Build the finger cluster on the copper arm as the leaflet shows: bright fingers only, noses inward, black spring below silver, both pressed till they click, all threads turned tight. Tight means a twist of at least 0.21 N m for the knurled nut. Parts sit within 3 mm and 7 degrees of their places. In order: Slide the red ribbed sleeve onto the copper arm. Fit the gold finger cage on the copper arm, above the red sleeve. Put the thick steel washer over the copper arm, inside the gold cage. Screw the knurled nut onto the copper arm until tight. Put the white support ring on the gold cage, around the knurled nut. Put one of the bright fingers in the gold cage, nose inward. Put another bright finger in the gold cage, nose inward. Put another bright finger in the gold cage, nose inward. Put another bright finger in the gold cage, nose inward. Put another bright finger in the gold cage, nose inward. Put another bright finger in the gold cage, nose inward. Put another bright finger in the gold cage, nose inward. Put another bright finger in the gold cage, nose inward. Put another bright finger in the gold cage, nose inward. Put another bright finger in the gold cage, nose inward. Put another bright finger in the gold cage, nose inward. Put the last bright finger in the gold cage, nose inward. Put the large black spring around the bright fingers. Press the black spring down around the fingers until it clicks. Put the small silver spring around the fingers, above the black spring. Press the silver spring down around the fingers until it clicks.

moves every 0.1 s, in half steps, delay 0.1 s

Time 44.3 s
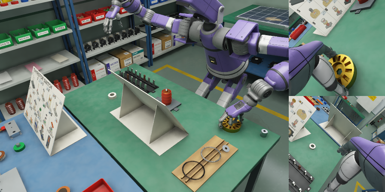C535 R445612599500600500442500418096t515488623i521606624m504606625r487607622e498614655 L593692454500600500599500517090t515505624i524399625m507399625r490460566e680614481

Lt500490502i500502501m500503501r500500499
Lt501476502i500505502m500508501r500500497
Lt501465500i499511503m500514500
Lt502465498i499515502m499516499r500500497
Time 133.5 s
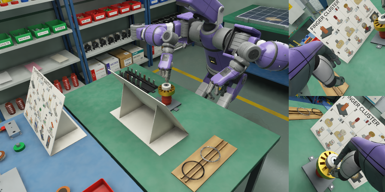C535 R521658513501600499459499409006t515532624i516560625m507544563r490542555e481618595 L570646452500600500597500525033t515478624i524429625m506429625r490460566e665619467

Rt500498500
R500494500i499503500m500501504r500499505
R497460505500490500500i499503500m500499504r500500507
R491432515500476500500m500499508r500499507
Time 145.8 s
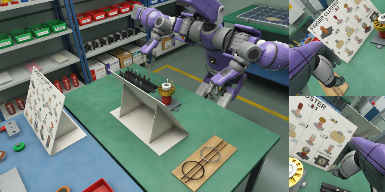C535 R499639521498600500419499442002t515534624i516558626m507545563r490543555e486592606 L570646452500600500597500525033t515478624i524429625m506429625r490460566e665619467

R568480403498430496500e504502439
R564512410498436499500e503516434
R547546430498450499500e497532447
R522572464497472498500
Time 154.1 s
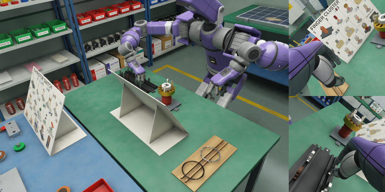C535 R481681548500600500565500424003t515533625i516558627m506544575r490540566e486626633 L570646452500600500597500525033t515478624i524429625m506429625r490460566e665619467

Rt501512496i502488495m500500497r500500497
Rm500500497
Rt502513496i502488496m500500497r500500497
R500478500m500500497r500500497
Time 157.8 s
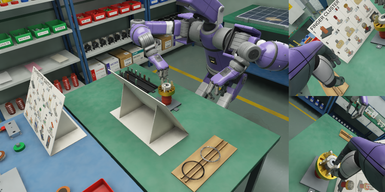C535 R514656511500600499562499422003t515533624i516557626m507545563r490543556e481613601 L570646452500600500597500525033t515478624i524429625m506429625r490460566e665619467

R500508500t500499500i500502500
Rt500498500i500502500
Rt500498500i500503500
Rt500495500i499507499m500498503r500499504
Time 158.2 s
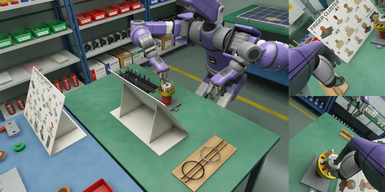C535 R514659511500600499561499421006t515531624i516559626m507545563r490543556e481614601 L570646452500600500597500525033t515478624i524429625m506429625r490460566e665619467

Rt500497500i499506499m500499504r500499505
Rt500499500m500499507r500499505
R500494500500502500500i500501500r500499506
R499464502500518500500m500500503r500499505
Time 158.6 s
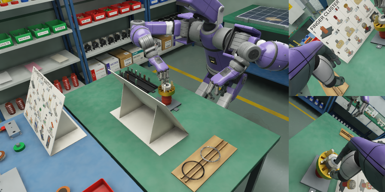C535 R514659511500600499561499421012t515528624i515566625m507544567r490542560e481614601 L570646452500600500597500525033t515478624i524429625m506429625r490460566e665619467

R495436509500538500500m499500502r500499504e506452529
R487438525500564500500m499500502e510440553
R480454540500584500500
R475478548500592500500m500500502
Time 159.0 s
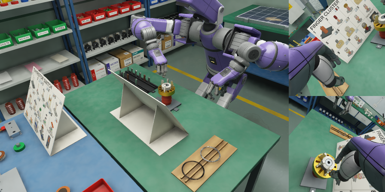C535 R512648514500600499536499407011t515528624i515566625m506544571r490540566e482606607 L570646452500600500597500525033t515478624i524429625m506429625r490460566e665619467

R471498551500596500500m500500502
R473510549500594500500m500500502
R473516549501596498500m500500502e509478508
R474518547503596499500e507474485
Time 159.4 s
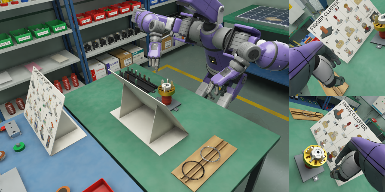C535 R506646525500600499467499406011t515528624i515566625m506543573r490540566e485600618 L570646452500600500597500525033t515478624i524429625m506429625r490460566e665619467

R475518545502596501500e503474472
R475518545502596501500e503474460
R475518545503596499500
R475518545503596499500
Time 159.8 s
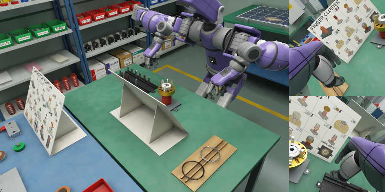C535 R501650535500600499413499451011t515528624i515566625m506543574r490540566e486595614 L570646452500600500597500526033t515478624i524429625m506429625r490460566e665619467

R473518549504598500500e499494455
R470520552504598500500e500496465
R472520553503596499500e498502480
R470522557503594499500e501498491
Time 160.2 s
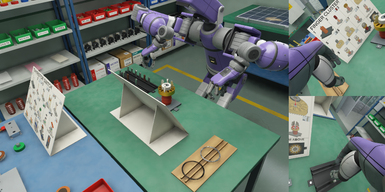C535 R494654545500600499402500522011t515528624i515566625m506543574r490540566e486593606 L570646452500600500597500526033t515478624i524429625m506429625r490460566e665619467

R465526565503590499500e501498510
R454530582503562499500e497516555
R447536599503530499500e497538594
R443542606
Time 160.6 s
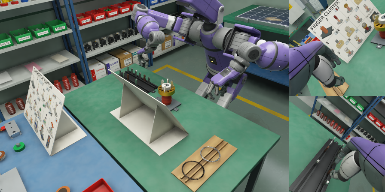C535 R485660563500600499434500575011t515528624i515566625m506543574r490540566e485597618 L570646452500600500597500525033t515478624i524429625m506429625r490460566e665619467

R444548604
R456560583
R469568558
R483564532
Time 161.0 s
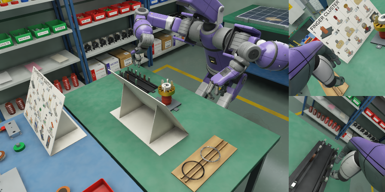C535 R474672583500600500435500576011t515528624i515566625m506543574r490540566e488609637 L570646452500600500597501525033t515478624i524429625m506429625r490460566e665619467

R494550510
R499530502
R500510500
hold
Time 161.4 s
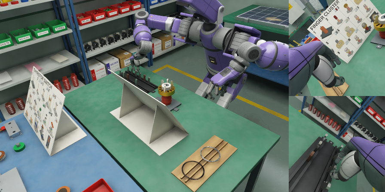C535 R472681586500600500435500576011t515528624i515566625m506543574r490540566e488612638 L570646452500600500597500526033t515478624i524429625m506429625r490460566e665619467

hold
R501502498t500503500i500498500
Rt500505500i500495500
hold
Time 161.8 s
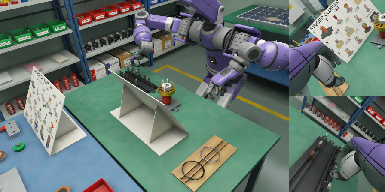C535 R472681586500600500435500576009t515530624i515565625m506543574r490540566e488612638 L570646452500600500597500525033t515478624i524429625m506429625r490460566e665619467

R498500499t500505500i500495500
Rt500504500i501495500
Rt500504500i501495500
Rt500502499i500497499
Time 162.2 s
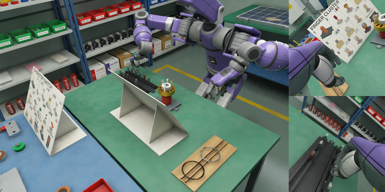C535 R472681585500600500435500576003t515534625i516560626m506543574r490540566e488612637 L570646452500600500597500525033t515478624i524429625m506429625r490460566e665619467

Rt500507497i500494497m500500498r500500499
R500494500t501511496i501490496m500500497r500500497
R500458500500496500500t501512496i502490496
R503416495500490500500m500500497r500500497e512474519
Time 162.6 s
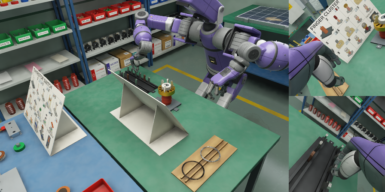C535 R472680586500600500435500576001t515535624i516559625m506544572r490540564e488612637 L570646452500600500597500525033t515478624i524429625m506429625r490460566e665619467

R512392477500480500500m500500497r500500497e509458501
R522390452500472500500m500500497e501452479
R537410424502466501500m500500497r500500497e491442445
R546436402503464499500e486438416
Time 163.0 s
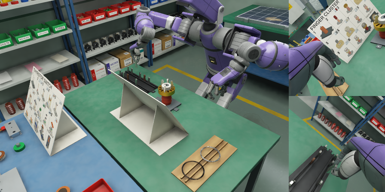C535 R476657578499600500423500564001t515535624i516559625m506544569r490540561e490604638 L570646452500600500597500525033t515478624i524429625m506429625r490460566e665619467

R551452390501462498500m500500497r500501497e490440400
R554458385498460499500e498446400
R554460385498460499500i501490497m500500497r500501498e504454402
R554462385500460500500e510458403
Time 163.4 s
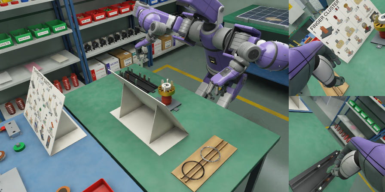C535 R487647554499600501408499539001t515535624i516559625m506544566r490541557e488591617 L570646452500600500597500526033t515478624i524429625m506429625r490460566e665619467

R555462383500458500500m500501498r500501499e516464404
R554462385498460499500e524468411
R553462387498462499500e529472414
R553464387497464501500e530480416
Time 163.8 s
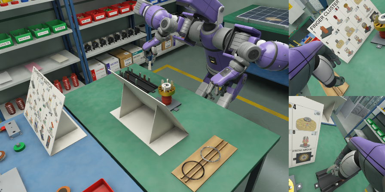C535 R499638529499600501400499509002t515535624i516559625m506545564r490542556e491583596 L570646452500600500597500526033t515478624i524429625m506429625r490460566e665619467

R550488388497466501500e529494414
R544522401498470499500e524510423
R527558432498478499500e508526444
R508580472497490501500
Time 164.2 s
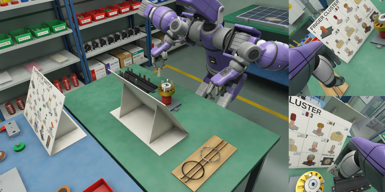C535 R510638507499600501401499485002t515535624i516559625m506545564r490542556e498581577 L570646452500600500597500526033t515478624i524429625m506429625r490460566e665619467

R500576493497496501500
R498560499
R500532500
R500508500
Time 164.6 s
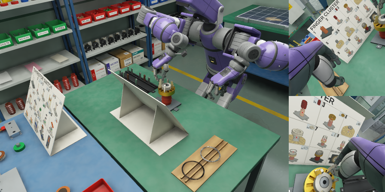C535 R511653505499600500402499482002t515535624i516559625m506545564r490542556e496588571 L570646452500600500597500525033t515478624i524429625m506429625r490460566e665619467

hold
hold
hold
R502502501497504501500
R503504502497506501500
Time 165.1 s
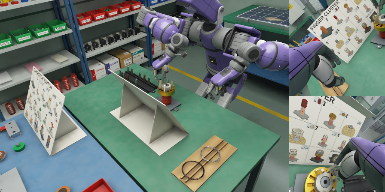C535 R511653505499600500402499482002t515535624i516559625m506545564r490542556e496589571 L570646452500600500597500525033t515478624i524429625m506429625r490460566e665619467

R503506502
R502506501
R500508500
R500508500
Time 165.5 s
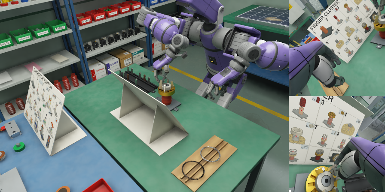C535 R511655505498600499401498484002t515535624i516559625m506545564r490542556e496590571 L570646452500600500597500526033t515478624i524429625m506429625r490460566e665619467

Rt502510497m500500499r500501499
hold
R500500500
hold
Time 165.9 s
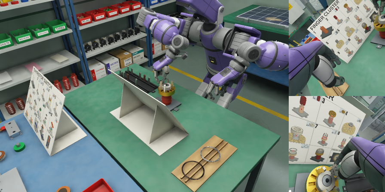C535 R511656505498600499401498484002t516535624i516559625m506545563r490543556e496590570 L570646452500600500597500525033t515478624i524429625m506429625r490460566e665619467

hold
R500508500497500498500t501508498i501492498
R499516502498498496500t500503499i500497499
R499514502t500499500i500501500
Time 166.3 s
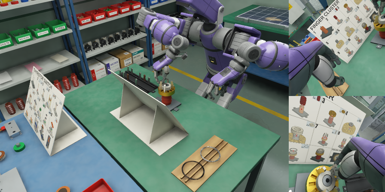C535 R511656505499600498401499484002t516535624i516559625m506545563r490543555e496590571 L570646452500600500597500525033t515478624i524429625m506429625r490460566e665619467

R500508500498498499500t500499500i500501500
Rt500498500i500502500
Rt500498500i499502500
Rt500496500i499504500
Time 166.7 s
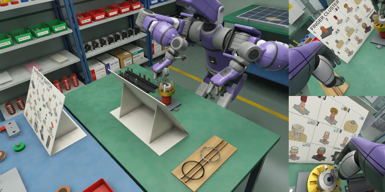C535 R511658505500600497401500483005t516533624i516561625m506545563r490543555e495592571 L570646452500600500597500525033t515478624i524429625m506429625r490460566e665619467

Ri500503500
Rm500500501r500499501
R500494500i500501500m500499505r500499505
R497462505500504500500t500499500m500499504r500498508e508474510
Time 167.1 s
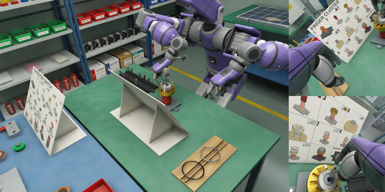C535 R511658505500600497401500483010t515530624i515564625m506545563r490543555e495592571 L570646452500600500597500525033t515478624i524429625m506429625r490460566e665619467

R491430515500510500500m500499507r500498508
R470438545502520501500r500499505
R445466574503528499500r500499503
R431500589501534498500m500501503e471502578
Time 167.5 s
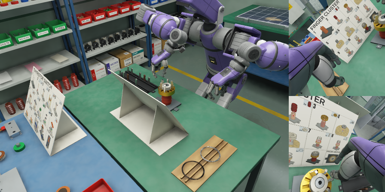C535 R508647509499600497400499491010t515529624i515565626m507543570r490540564e495586577 L570646452500600500597500525033t515478624i524429625m506429625r490460566e665619467

R427526593502536501500m500500502e472512577
R429536593503538499500m500500502e472524572
R429538593503540499500m500500502e474530573
R429538593502540501500e481528573
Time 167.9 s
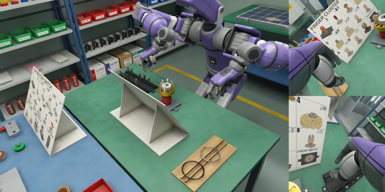C535 R491652532500600498402500522011t515529624i515565626m507543573r490540566e487590598 L570646452499600500597501525033t515478624i524429625m506429625r490460566e665619467

R430538591502538501500e487528572
R428536592503540499500e489532575
R430536591503540499500e493534573
R429538593502538501500e498534572
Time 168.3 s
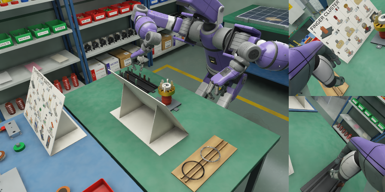C535 R475660553500600499413501550011t515529624i515565626m507544574r490540566e485598615 L570646452500600500597500525033t515478624i524429625m506429625r490460566e665619467

R429538593502536501500e503532568
R430538591503534499500
R433538586503528499500
R444544573502520501500
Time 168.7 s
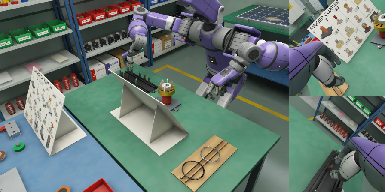C535 R461667570500600499428501569011t515529624i515565626m507544574r490540566e486603626 L570646452500600500597500525033t515478624i524429625m506429625r490460566e665619467

R459550555501512503500
R477550530e502516515
R490544513
R499524502500500500500
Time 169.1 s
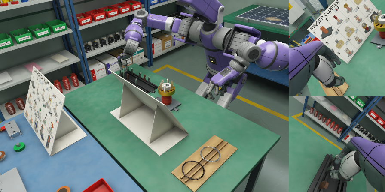C535 R451679583500600500435500576011t515529624i515565626m507544574r490540566e487610633 L570646452500600500597500525033t515478624i524429625m506429625r490460566e665619467

R500508500
hold
hold
R501500498t500502500i500497500
Rt500504500i501495500
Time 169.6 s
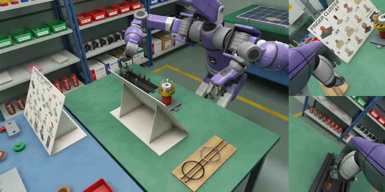C535 R451681583500600500435500576010t515529624i515565626m507544574r490540566e486610633 L570646452500600500597500525033t515478624i524429625m506429625r490460566e665619467

R501500498i501494500
Rt500504500i501494500
Rt499504500i500495500
Rt500501500i500499500
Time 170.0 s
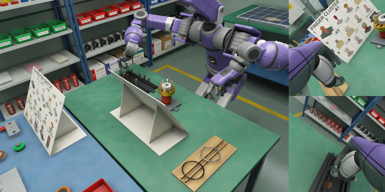C535 R452681583500600500435500576004t515533624i516559626m507544574r490540566e486610633 L570646452500600500597500525033t515478624i524429625m506429625r490460566e665619467

Rt500503499i500495498
Rt501507498i501491497m500500497r500501498
Rt501511497i502488496r500500497
Rt501511496m500500497
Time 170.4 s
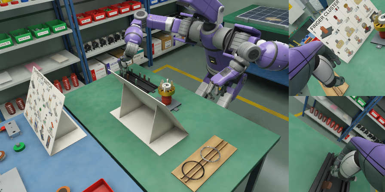C535 R452681583500600500435500576003t515533624i516557625m507544572r490541564e486610633 L570646452500600500597500525033t515478624i524429625m506429625r490460566e665619467

Rt501513496i502489496m500500497r500500497
Rm500500497r500500497
Rt501512497m500500497
Rm500500497r500500497
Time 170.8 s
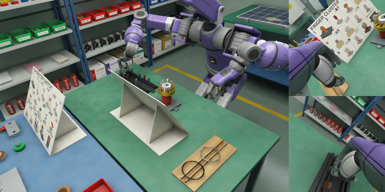C535 R452681583500600500435500576002t515534624i516557625m507544569r490540561e486610633 L570646452500600500597500525033t515478624i524429625m506429625r490460566e665619467

hold
R500494500500498500500m500500497r500501497
R500458500500488500500e507502519
R502418497500474500500m500500497
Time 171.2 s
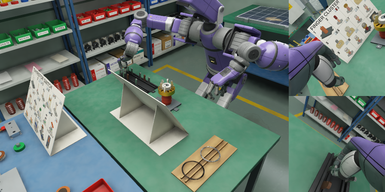C535 R451677583500600500432500574002t515534624i516557625m507544565r490541557e487610635 L570646452500600500597500525033t515478624i524429625m506429625r490460566e665619467

R516400482500452500500t502512496m500501498r500501499
R533394461500432500500
R554414439500420500500
R570440421500414500500m500500499r500501499
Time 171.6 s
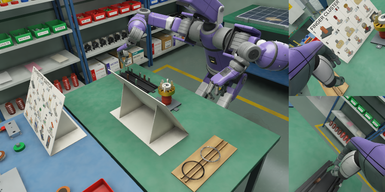C535 R456658577500600500410500543002t515534624i516557625m507545563r490542556e490608641 L570646452500600500597500525033t515478624i524429625m506429625r490460566e665619467

R576458410500410500500e497500493
R578468407500408500500e491510488
R576472410499408497500
R575472412499408497500
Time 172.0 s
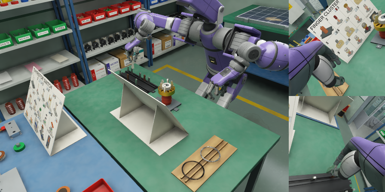C535 R473649558499600501403499476002t515534624i516557625m507545563r490543556e490607640 L570646452500600500597500525033t515478624i524429625m506429625r490460566e665619467

R576472413498406499500
R575474415498408499500
R575472412498408496500e487482459
R573472411498410496500
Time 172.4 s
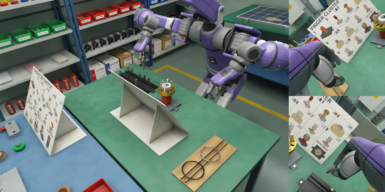C535 R490643539498600500442499419002t515534624i516557625m507545563r490543556e488605634 L570646452500600500597500526033t515478624i524429625m506429625r490460566e665619467

R577470409499408497500
R578472407499408497500
R581470402498410496500e487488391
R580476404498414496500
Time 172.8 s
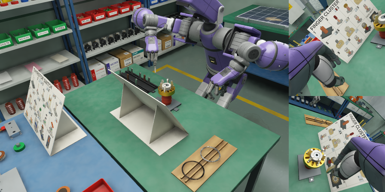C535 R506636520499600500507500400002t515534624i516557625m507545563r490543556e484601617 L570646452500600500597500526033t515478624i524429625m506429625r490460566e665619467

R579504410499418497500
R568538420498430499500
R542566451498454499500e502540431
R517578480498478499500
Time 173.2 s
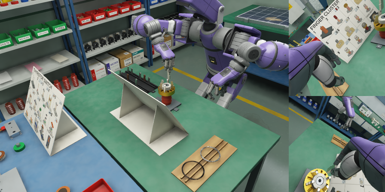C535 R522639501500600499560500420002t515534624i516557625m507545563r490543556e484604591 L570646452500600500597500526033t515478624i524429625m506429625r490460566e665619467

R505570496498492499500
R500554500
R500528500
R500510500
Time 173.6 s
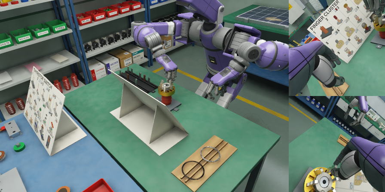C535 R523653500500600499565499424002t515534624i516557625m507545563r490543556e483612587 L570646452500600500597500525033t515478624i524429625m506429625r490460566e665619467

hold
hold
R499500502
R499502502499502502500
R499506502
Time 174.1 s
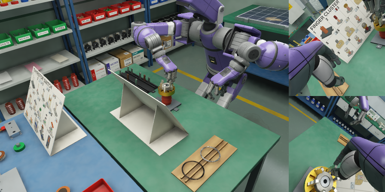C535 R523654500500600499564499423002t515534624i516557625m507545563r490543556e483613587 L570646452500600500597500525033t515478624i524429625m506429625r490460566e665619467

R500506500
R500508500
R500508500
hold
